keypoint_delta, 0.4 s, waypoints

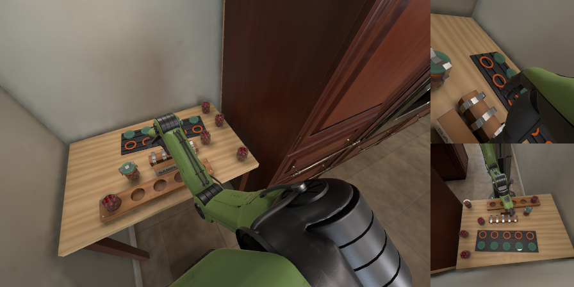R -240 565 449, 2 100 1, -72 1 69, 85, tips 15 -4 124, 24 96 125, 6 96 125, -10 40 66. Base. Camera 698, 0 77 64, 100 0 0

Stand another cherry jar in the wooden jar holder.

R500500501497500503503500497t500500500i500500500m500500500r500500499 B609495448
